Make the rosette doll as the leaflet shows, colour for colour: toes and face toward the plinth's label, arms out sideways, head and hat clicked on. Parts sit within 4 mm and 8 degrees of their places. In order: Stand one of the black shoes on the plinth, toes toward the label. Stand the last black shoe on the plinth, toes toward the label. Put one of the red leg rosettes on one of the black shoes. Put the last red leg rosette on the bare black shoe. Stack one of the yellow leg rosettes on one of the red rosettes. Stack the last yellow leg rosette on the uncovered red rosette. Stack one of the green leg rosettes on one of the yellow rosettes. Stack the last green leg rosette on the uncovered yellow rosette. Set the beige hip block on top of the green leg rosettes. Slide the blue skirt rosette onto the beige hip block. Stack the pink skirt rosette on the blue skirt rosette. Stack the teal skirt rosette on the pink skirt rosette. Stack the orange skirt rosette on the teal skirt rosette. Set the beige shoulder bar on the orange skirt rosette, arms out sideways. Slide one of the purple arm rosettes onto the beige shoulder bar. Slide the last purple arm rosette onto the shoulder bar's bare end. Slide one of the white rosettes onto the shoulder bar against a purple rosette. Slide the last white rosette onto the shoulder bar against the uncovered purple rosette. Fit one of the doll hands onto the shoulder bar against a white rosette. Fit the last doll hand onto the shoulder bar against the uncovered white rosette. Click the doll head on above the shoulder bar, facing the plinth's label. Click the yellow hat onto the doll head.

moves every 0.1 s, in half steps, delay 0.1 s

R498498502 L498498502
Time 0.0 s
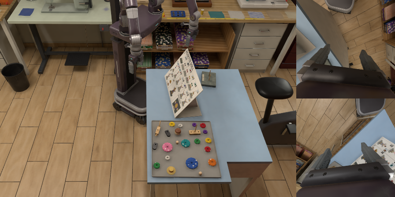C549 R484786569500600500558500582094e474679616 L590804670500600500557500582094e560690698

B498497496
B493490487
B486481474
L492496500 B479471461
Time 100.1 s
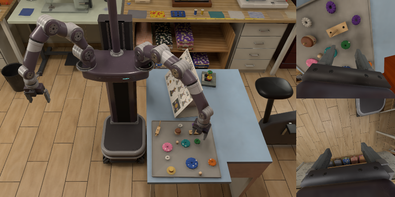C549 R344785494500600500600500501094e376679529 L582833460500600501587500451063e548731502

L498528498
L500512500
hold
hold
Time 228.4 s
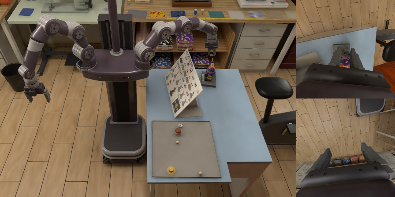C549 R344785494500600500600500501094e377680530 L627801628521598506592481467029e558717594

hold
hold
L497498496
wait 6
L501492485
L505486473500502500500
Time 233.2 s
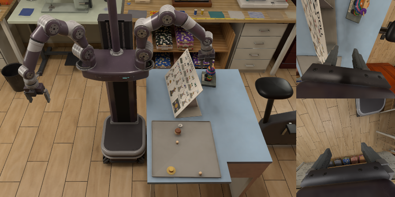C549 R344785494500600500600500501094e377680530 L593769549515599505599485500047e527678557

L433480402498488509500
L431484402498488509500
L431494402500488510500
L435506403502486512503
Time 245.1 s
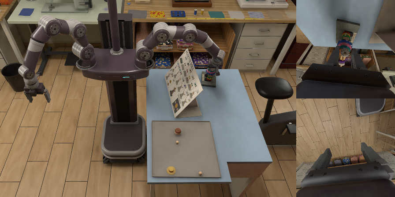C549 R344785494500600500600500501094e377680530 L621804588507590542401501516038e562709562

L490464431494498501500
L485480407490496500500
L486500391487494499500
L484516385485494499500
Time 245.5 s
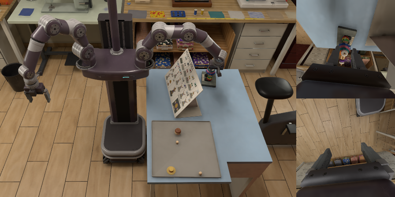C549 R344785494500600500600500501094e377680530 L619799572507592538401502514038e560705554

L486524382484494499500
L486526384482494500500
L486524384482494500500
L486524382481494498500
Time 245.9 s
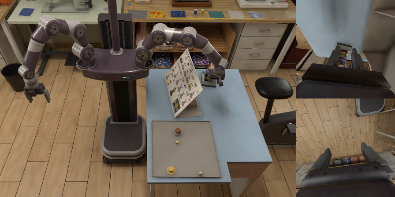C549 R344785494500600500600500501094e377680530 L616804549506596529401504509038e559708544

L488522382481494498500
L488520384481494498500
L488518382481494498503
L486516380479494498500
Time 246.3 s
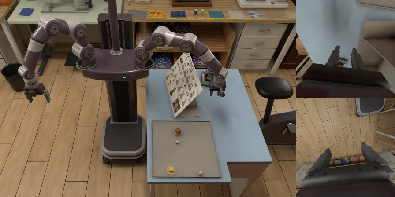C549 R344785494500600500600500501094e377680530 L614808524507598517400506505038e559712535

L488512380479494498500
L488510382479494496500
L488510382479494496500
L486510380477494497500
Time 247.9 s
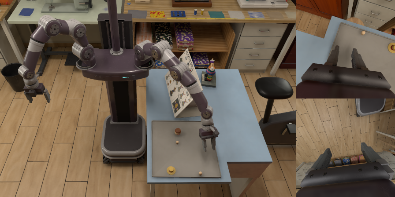C549 R344785494500600500600500501094e377680530 L591824428513581442401504484041e545741506

Re500502500 L452524404461498500500e464598485
Re500500500 L458522415469498500500e474586481
Re500498498 L470518433477498499500e482568481
Re498496498 L481510455485500499500e489544484
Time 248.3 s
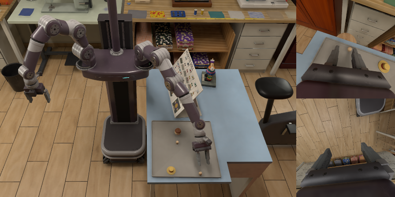C549 R344785493500600500600500501094e377680531 L582829410514566426402500481041e539757502

Re497498496 L488506474492500500500e495526487
L496502489
hold
hold
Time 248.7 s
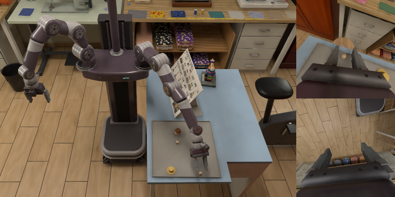C549 R344785494500600500600500501094e377680530 L579831404514562423402499481041e539761500

hold
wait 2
L500496502
L502496502
hold
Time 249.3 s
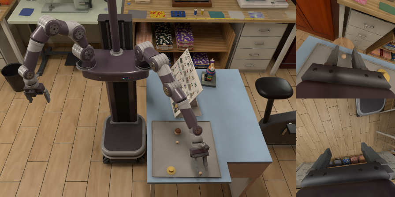C549 R344785494500600500600500501094e377680530 L580830404514562423402499481041e539761500

hold
hold
L498512502500500500491
L498526502500500500489
L498536502
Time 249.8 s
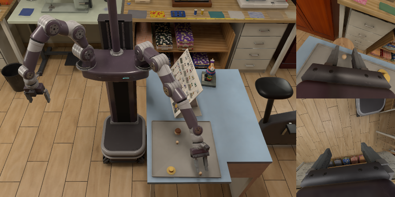C549 R344785494500600500600500501094e377680530 L580832404514562423402499481030e539763500

L500536502
L500528502
L500516502
hold
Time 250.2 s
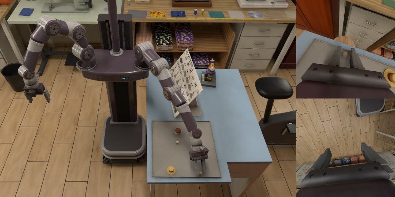C549 R344785494500600500600500501094e377680530 L580839404514562423402499481030e539770500

L499500504500498500481
hold
hold
hold
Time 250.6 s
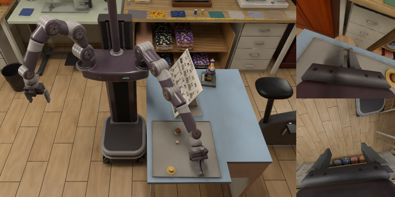C549 R344785494500600500600500501094e377680530 L580840404515562423402499480017e539770500

L498494500
L498484502500500498493
L501470506502502498500
L509450525509510492500
L517436552518518486500
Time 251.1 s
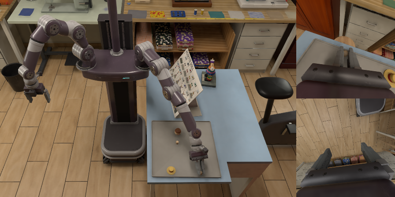C549 R344785494500600500600500501094e377680530 L580836405515563423402501481017e539764500

L526434578527528482500
L532440596534534479500
L536448605538540476500
L539454608538544478500
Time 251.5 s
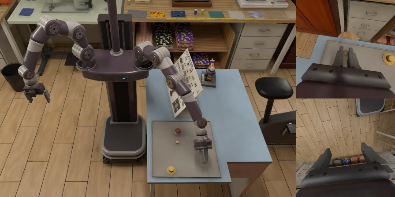C549 R344785494500600500600500501094e377680530 L586823420511574433401517503017e545740505

L539454610537546480500
L539454610537548482500
L537454613535548483500
L537456613533550483500
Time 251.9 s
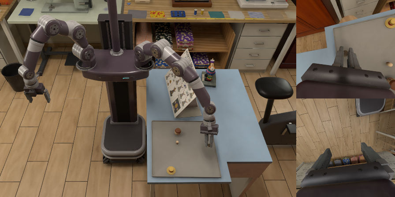C549 R344785494500600500600500501094e377680530 L594814442504587451412526539017e551724512

L534458614530552486500
L532462614528552486500
L530464616524554487500
L526466617521556485500
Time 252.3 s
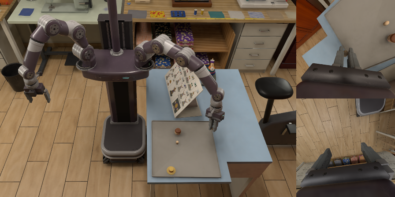C549 R344785494500600500600500501094e377680530 L601806465499595467436524572017e554715521

L525468619518556486500
L521472620516556487500
L517476621514556487500
L515478622513558485500
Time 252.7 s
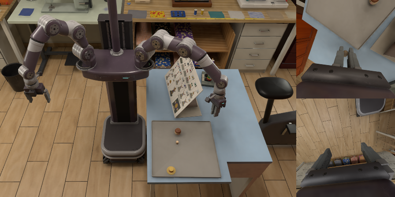C549 R344785494500600500600500501094e377680530 L606800488499598478472521594017e555707531

L512480620509558484500
L509484623509558484500
L509486623507558484500
L509486621509558486500
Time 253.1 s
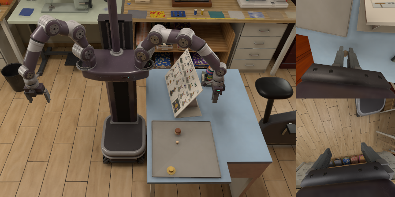C549 R344785494500600500600500501094e377680530 L608797513502599483514516598017e553700543

Re500498500 L510486620509556486500e487486556
L510488620511556485500
L510490620511558485500
L513490622513560485500
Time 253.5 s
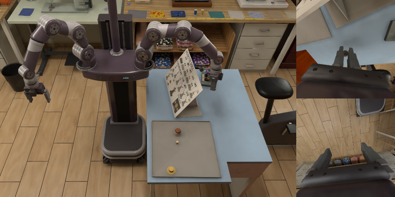C549 R344785494500600500600500501094e377680530 L610795537507599487553508585017e551697555

L515490623514558487500
L517490621516558489500
L519490621516558489500
L519492621518558488500
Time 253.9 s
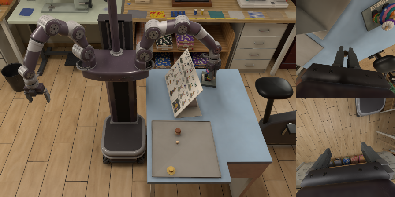C549 R344785494500600500600500501094e377680530 L614793562511599491583495555017e550697565

L519494621518556490500
L521492620518558490500
L521492622521558492500
L520494618521556492500
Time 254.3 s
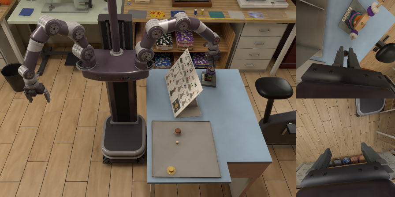C549 R344785494500600500600500501094e377680530 L618791589516599497598484511017e552699575

L520494616521554494500
L519496612521552494500
L518498598517540494500
L515502581514528497500
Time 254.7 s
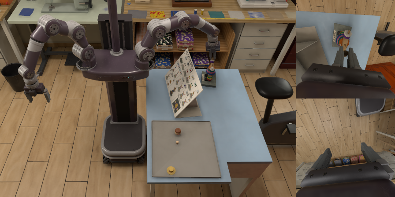C549 R344785494500600500600500501094e377680530 L622791609520598503595481477017e554704585

L509506555508516498500
L504506532504508499500
L501502514
hold
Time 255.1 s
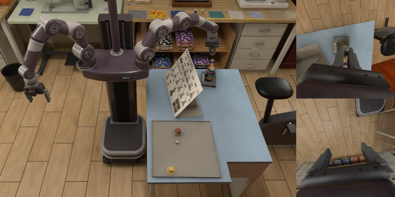C549 R344785494500600500600500501094e377680530 L624792619521598505592482466017e555707589

L498498500
hold
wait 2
L500498498
L499498496
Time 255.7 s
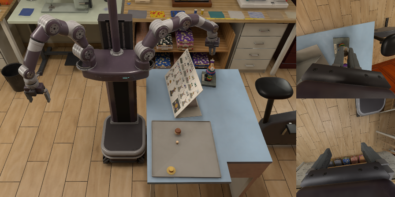C549 R344785494500600500600500501094e377680530 L624792619521598505592482466017e555707589

hold
hold
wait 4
L503506504
L508516509
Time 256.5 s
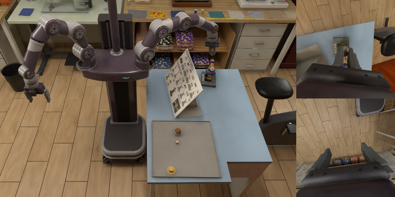C549 R344785494500600500600500501094e377680530 L624793620521598505592482466017e555708589

L513524512
L515528513
L512522510
L505514505
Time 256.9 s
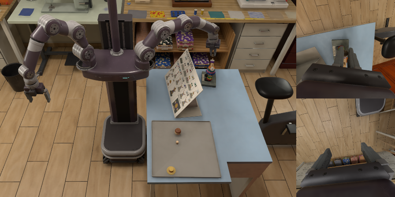C549 R344785494500600500600500501094e377680530 L627798622521598505592482466017e559713591

L500508498
L498506492
L498508488
L498508488
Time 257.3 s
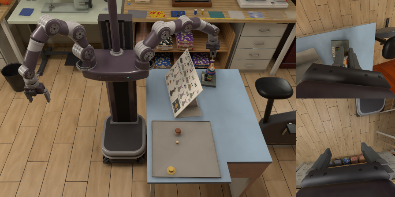C549 R344785494500600500600500501094e377680530 L627800621521598505592482466017e559714591

L495510487
L495508487
L498504492
hold
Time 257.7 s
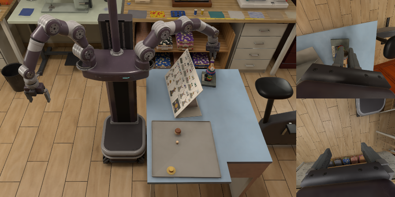C549 R344785494500600500600500501094e377680530 L627802619521598505592482466017e559714590

L498500498
hold
L498498498500500500514
L498498498500500500509
hold
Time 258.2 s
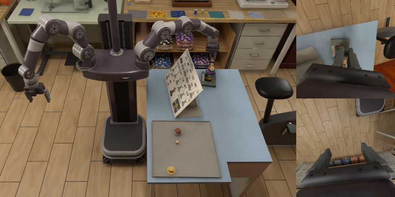C549 R344785494500600500600500501094e377680530 L627802619521598505592482466026e559714590

hold
L498496500
L499486506
L497474507500498500500
L487454486495488503500
